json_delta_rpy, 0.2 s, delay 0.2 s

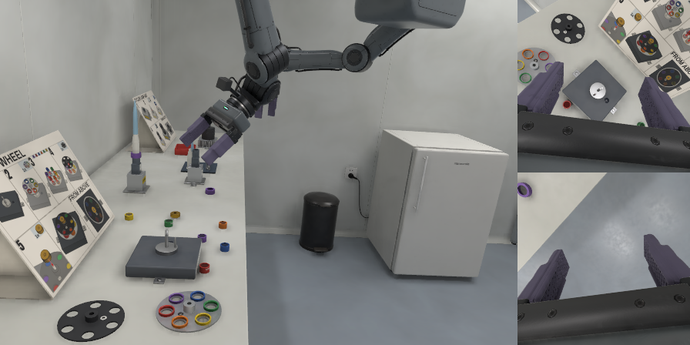R 515 25 289, 1 2 -100, 32 -95 -2, 94. L 119 596 300, 18 71 -68, 98 -7 18, 94. Base. Camera -610 1079 513, 70 -65 -29, -66 -75 7

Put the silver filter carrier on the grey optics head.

{"left": {"position": {"x": -4.3, "y": 14.9, "z": 9.5}, "rotation": {"roll": 1.0, "pitch": 3.0, "yaw": -3.6}}}
